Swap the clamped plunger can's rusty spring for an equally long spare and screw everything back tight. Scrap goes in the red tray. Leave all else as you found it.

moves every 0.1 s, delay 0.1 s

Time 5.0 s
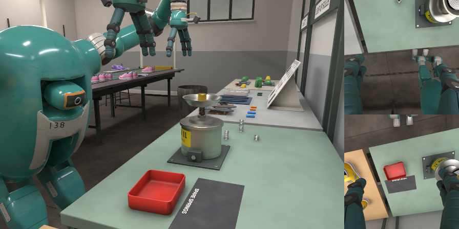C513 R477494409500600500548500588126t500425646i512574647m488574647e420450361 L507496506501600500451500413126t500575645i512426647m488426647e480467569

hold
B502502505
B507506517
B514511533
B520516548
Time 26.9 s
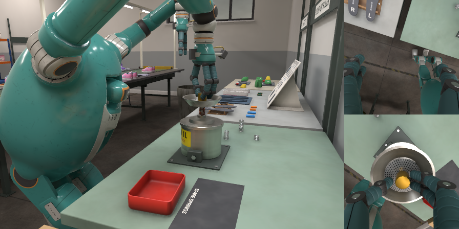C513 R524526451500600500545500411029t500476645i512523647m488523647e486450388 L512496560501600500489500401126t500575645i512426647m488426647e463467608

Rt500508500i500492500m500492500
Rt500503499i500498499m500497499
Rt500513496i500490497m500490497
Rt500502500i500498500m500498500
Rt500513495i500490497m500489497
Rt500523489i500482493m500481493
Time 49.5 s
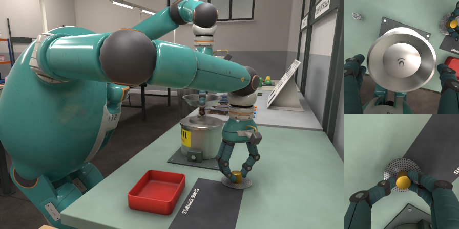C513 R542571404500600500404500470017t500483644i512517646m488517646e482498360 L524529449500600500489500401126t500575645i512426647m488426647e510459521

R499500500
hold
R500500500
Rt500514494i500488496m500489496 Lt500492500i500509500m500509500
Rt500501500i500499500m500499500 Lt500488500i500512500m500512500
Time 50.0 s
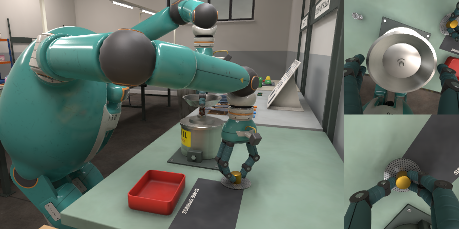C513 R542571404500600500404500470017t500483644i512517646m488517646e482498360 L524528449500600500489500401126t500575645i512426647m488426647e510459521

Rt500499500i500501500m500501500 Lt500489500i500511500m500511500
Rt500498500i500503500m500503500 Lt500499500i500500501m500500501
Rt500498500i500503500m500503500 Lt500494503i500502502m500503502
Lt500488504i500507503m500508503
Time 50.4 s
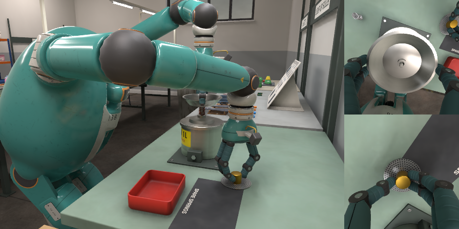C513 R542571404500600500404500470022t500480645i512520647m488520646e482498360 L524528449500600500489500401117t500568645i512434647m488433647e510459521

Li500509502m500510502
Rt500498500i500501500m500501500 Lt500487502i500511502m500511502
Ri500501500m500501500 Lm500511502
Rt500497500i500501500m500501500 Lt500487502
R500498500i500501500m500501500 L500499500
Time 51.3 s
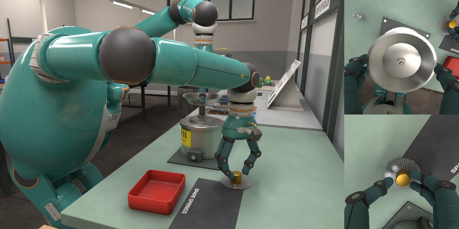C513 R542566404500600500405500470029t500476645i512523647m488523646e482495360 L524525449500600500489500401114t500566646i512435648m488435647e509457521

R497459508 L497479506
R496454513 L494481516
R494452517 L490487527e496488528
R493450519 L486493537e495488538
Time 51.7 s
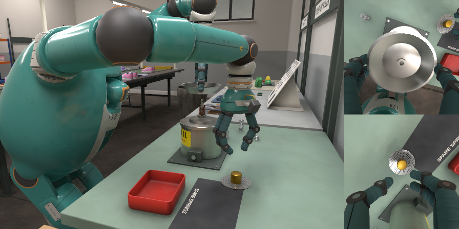C513 R540545409500600500405500470029t500476646i512523647m488523646e482486361 L521517456500600500489500401114t500566646i512435648m488435647e508452529

R493450520 L482497546e493489546
R493451522 L481499551e491492551
R491456524 L480500552500500501500e489496553
R489464529 L480500551e486498551
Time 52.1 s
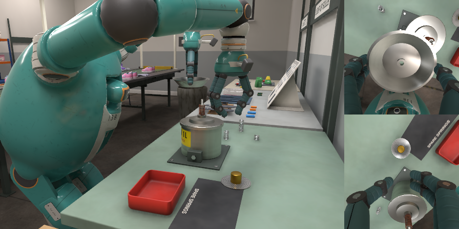C513 R537526417500600500404500470029t500476646i512523647m488523646e484477366 L514516474500600500489500401114t500566646i512435648m488435647e504449551

R487474535501500501500 L480500550e483500550
R485484541 L482501548e482504547
R483492547 L484501543e481505542
R482499546 L487501534
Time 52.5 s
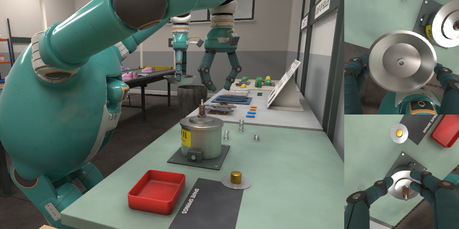C513 R530516436500600500405500470029t500476646i512523647m488523646e489472374 L506517498500600499489499401114t500566646i512435648m488435647e496450572

R485504539 L491500522
R489511529 L496500511
R493518518e507503510 L499500504
R497524509500500500500
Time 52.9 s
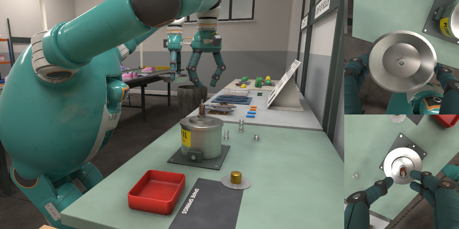C513 R525519449500600500405500470029t500476646i512523647m488523646e494473381 L503517504500600500489500401114t500566646i512435648m488435647e493451578

R499526503
R499527500
R500524499
R500519500
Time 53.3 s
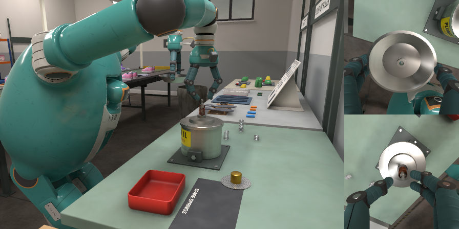C513 R524532450500600500404500470029t500476646i512523647m488523646e496478381 L503517504500600500489500401114t500566646i512435648m488435647e493451578

R500513500
R500507500
hold
hold
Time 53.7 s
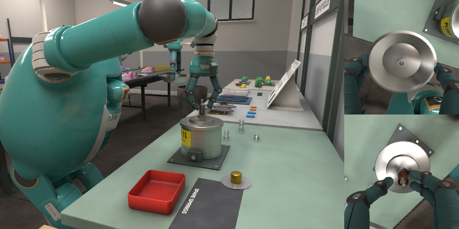C513 R524535451500600500405500470029t500476646i512523647m488523646e496480381 L503517504500600500489500401114t500566646i512435648m488435647e493451578

hold
Rt500506500i500495500m500495500
hold
Rt500506500i500495500
Rt500506500i500494500m500495500
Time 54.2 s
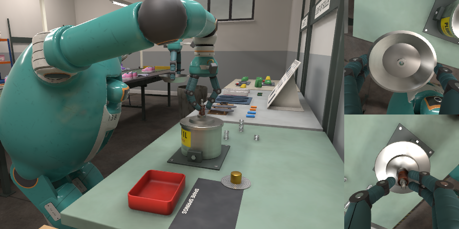C513 R524535451500600500405500470020t500482646i512518647m488518646e496480381 L503517504500600500489500401114t500566646i512435648m488435647e493451578

Rt500506500i500494500m500495500
Rt500506500i500494500m500495500
Rt500501500i500499500m500495500
Rt500504498i500497498m500498499
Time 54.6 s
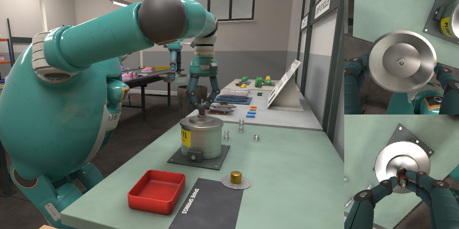C513 R524535451500600500405500470012t500486647i512515647m488515647e496480381 L503517504500600500489500401114t500566646i512435648m488435647e493451578

Rt500509496i500493497m500495498
Rt500513494i500490496m500493497
R500498500t500510496i500492498m500494498
R500495500i500492497
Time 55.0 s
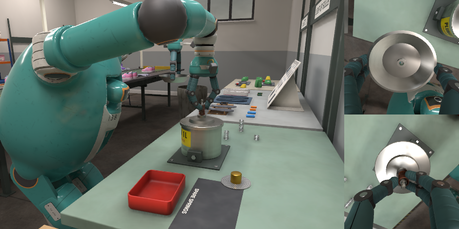C513 R524535450500600500405500470010t500487645i512515647m488514646e496480381 L503517504500600500489500401114t500566646i512435648m488435647e493451578

R500488500i500491497m500494497
R500481500m500493497e497487501
R500475500500501500500t500510496
R499471499
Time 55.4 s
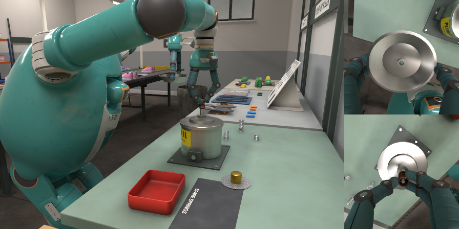C513 R524527450500600500404500471010t500487645i512514647m488514646e495475381 L503517504500600500489500401114t500566646i512435648m488435647e493451578

R497472493500505500500
R493477485500510500500i500490497
R487485474500517500500
R481492464500525500500
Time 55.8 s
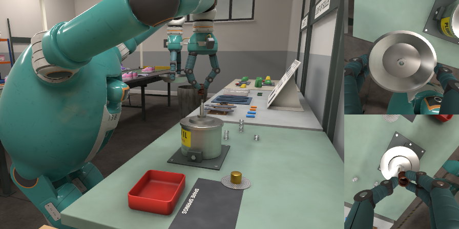C513 R520517442500600500400500491010t500487645i512514647m488514646e490471376 L503517504500600500489500401114t500566646i512435648m488435647e493451578

R478497457500530500500e467495462
R477501454500531501500e462494463
R477506454499531501500t500511496i500490496
R478513457499530501500m500493498
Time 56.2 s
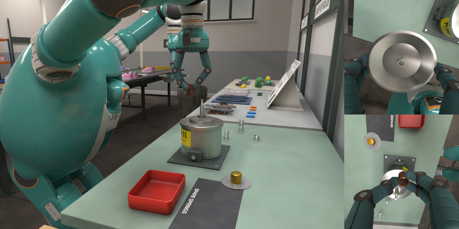C513 R511518424500600500405500531010t500487645i512514647m488514646e474469360 L503517504499600500489500401114t500566646i512435648m488435647e493451578

R480521460500528500500t500511495 L500499500
R481530463500526500500i500489495m500492497
R482535466499525501500t500512495
R483538467499524501500
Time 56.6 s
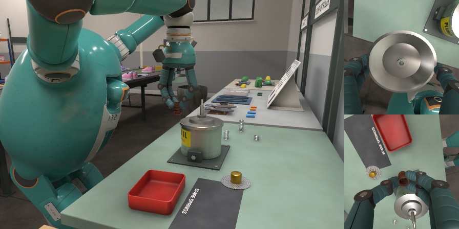C513 R503530408500600500425500567009t500487645i512514647m488514646e457474348 L503517504500600500489500401114t500566646i512435648m488435647e493451578

R484539468500523500500
R483539467500524500500
R484536469499522500500
R486532473499519500500
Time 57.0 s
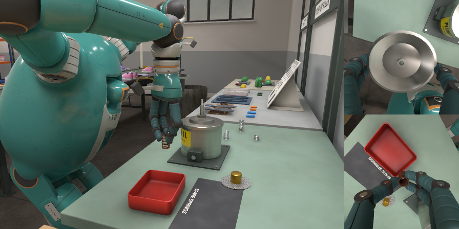C513 R496547394499600500453500588009t500487645i512514646m488514646e442477343 L503517504500600500489500401114t500566646i512435648m488435647e493451578

R489525479500515500500
R493516486500511500500
R496509492500506500500
hold
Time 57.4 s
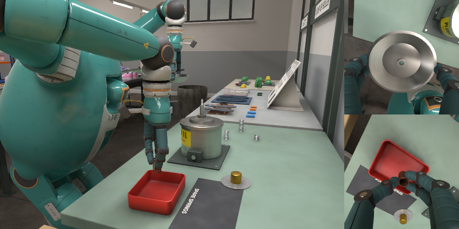C513 R492555387499600500469499595009t500487645i512514646m488514646e435478342 L503517504500600500489500401114t500566646i512435648m488435647e493451578

hold
R500500500
hold
R500502500
R501504499
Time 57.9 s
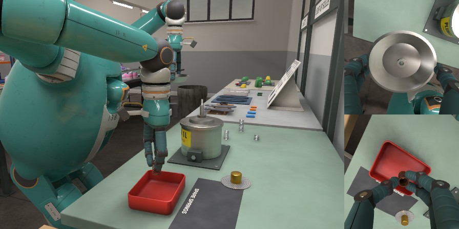C513 R492555387499600500469499595009t500487645i512514646m488514646e435478342 L503517504500600500489500401114t500566646i512435648m488435647e493451578

R502508498499500499500
R502513497
R501517498
R501519498
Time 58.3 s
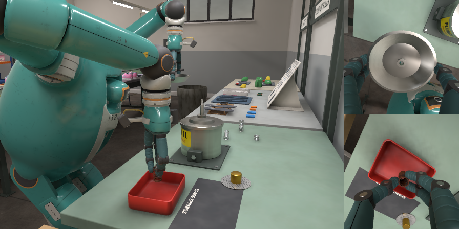C513 R493561386500600499469501595009t500487645i512514646m488514646e437479341 L503517504500600500489500401114t500566646i512435648m488435647e493451578

R501518499
R501514499
R500509500
R500505500
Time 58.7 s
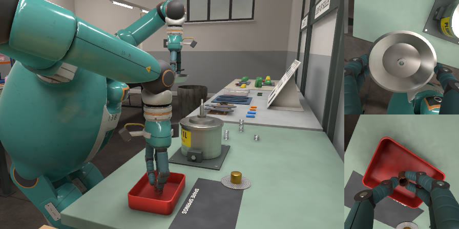C513 R493567386500600500469500595009t500487645i512514646m488514646e439481341 L503517504500600500489500401114t500566646i512435648m488435647e493451578

R500503500
hold
hold
hold
Rt500506498i500494498m500496499
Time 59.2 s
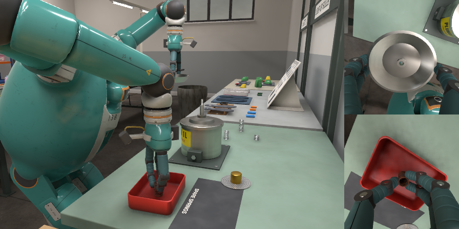C513 R493568386500600500469500595009t500487645i512514646m488514646e439481341 L503517504500600500489500401114t500566646i512435648m488435647e493451578

Rt500499500i500499500m500499500
Rt500499500i500502500m500502500
Rt500498500i500503500m500503500
Rt500497500i500504500m500504500
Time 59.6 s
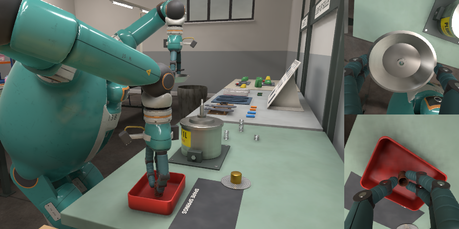C513 R493568386500600500469501595014t500485646i512517647m488516646e439481341 L503517504500600500489500401114t500566646i512435648m488435647e493451578

Rt500492500i500507500m500508500
hold
Ri500503500m500504500
hold
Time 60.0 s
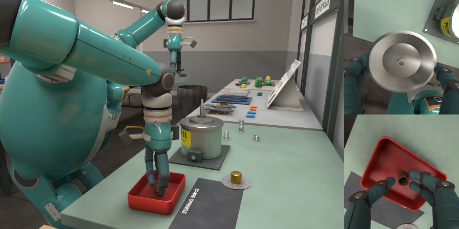C513 R493568386500600500469501595028t500477646i512522647m488522646e439481341 L503517504500600500489500401114t500566646i512435648m488435647e493451578

hold
R500498500
R500494500
R500486501
R500478502
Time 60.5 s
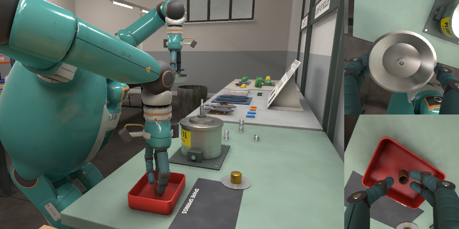C513 R493563386500600500469501595028t500477646i512522647m488522646e438480341 L503517504500600500489500401114t500566646i512435648m488435647e493451578

R502471504
R506465509
R510461516
R513460523e520493505
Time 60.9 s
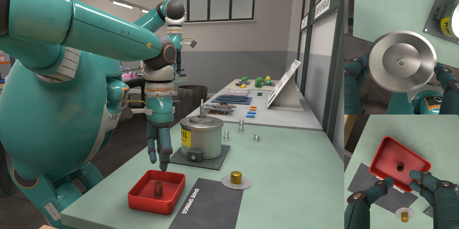C513 R495550390501600499469501595028t500477646i512522647m488522646e439478342 L503517504500600500489500401114t500566646i512435648m488435647e493451578

R516460527e528492508
R517461528e531492510
R518461529
R518461530
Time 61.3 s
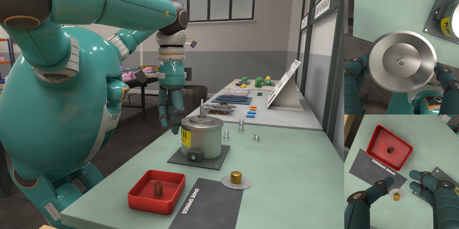C513 R504530403500600499469501595028t500477646i512522647m488522646e452474346 L503517504500600500489500401114t500566646i512435648m488435647e493452578

R518464532
R519470533
R522477536
R524486540e539492529
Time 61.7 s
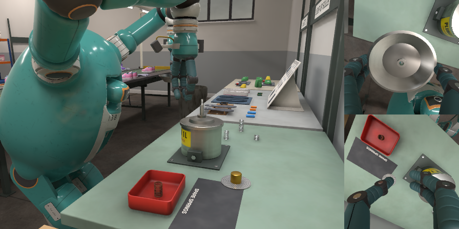C513 R512518419500600499469501595028t500477646i512522647m488522646e468470355 L503517504500600500489500401114t500566646i512435648m488435647e493451578

R525494543e538492533
R526498544e536495535
R527500545e535498538
R527500545e532499540
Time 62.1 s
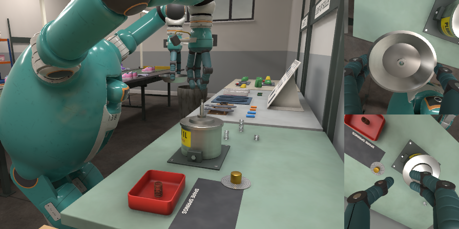C513 R522517436500600499469501595028t500477646i512522647m488522646e485468371 L503517504500600500489500401114t500566646i512435648m488435647e493451578

R527500546501500499500e529500542
R527501546e525500543 Li500509501
R527500545e522499546
R527500545
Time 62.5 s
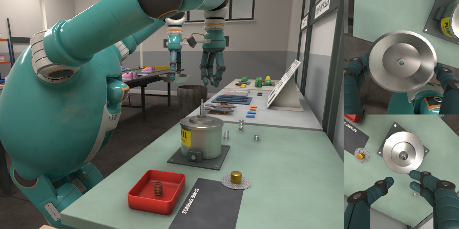C513 R534517456500600500469500595028t500477646i512522647m488522646e497467391 L503517504500600500489500401114t500566646i512435647m488435647e493451578

R526501545
R526501544
R524506540
R520515534
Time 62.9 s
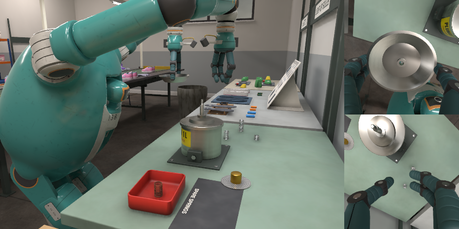C513 R545518475500600500469500595028t500477646i512522647m488522646e503470413 L503517504500600500489500401114t500566646i512435647m488435647e493451578

R515527525e505514528
R510538516e505517516
R507546509e506522508
R505550506e506526504
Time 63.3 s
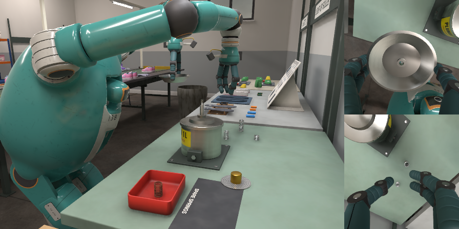C513 R550534483500600500469500595028t500477646i512522647m488522646e506478423 L503517504500600500489500401114t500566646i512435647m488435647e493451578

R503550506e505526504
R502544505
R502533504
R502523502
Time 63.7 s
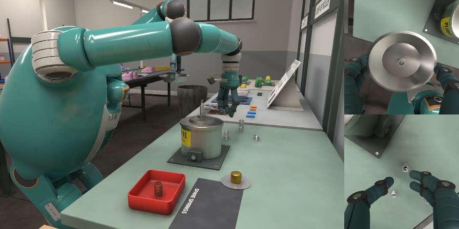C513 R552554485500600500469500595028t500477646i512522647m488522646e507488424 L503517504500600500489500401114t500566646i512435647m488435647e493451578

R501513501
hold
hold
hold
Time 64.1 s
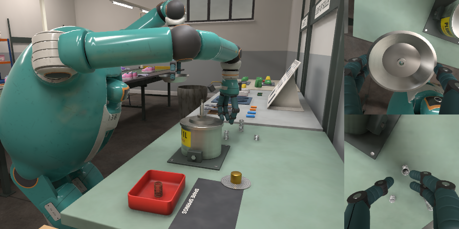C513 R552556486500600500469500595028t500477646i512522647m488522646e508490425 L503517504500600500489500401114t500566646i512435647m488435647e493451578

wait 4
R500501501
R500504503
R500509504
R500514504
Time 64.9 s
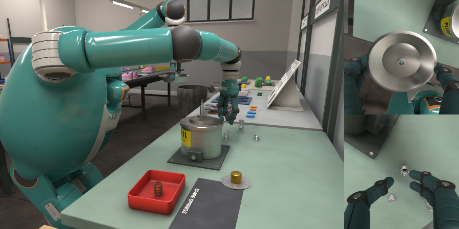C513 R552558487500600500469500595028t500477646i512522647m488522646e508491426 L503517504500600500489500401114t500566646i512435647m488435647e493451578

R500518503
R499520502
R499518501
R500516500
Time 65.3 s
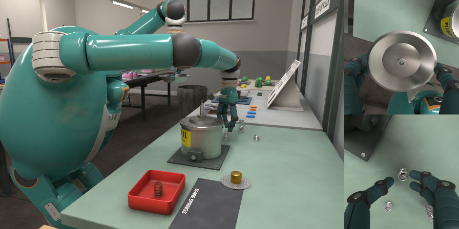C513 R552565488500600500469500595028t500477646i512522647m488522646e508496427 L503517504500600500489500401114t500566646i512435647m488435647e493451578

R500512500
R500507500
R500503500
hold
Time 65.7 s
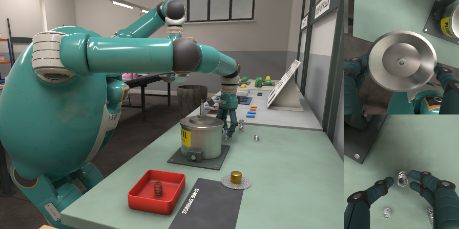C513 R552569488500600500469500595028t500477646i512522647m488522646e508498427 L503517504500600500489500401114t500566646i512435647m488435647e493451578

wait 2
Rt500506500i500494500m500496501
Rm500496501
Rt500506500m500495500
Rt500506500i500494500m500494500
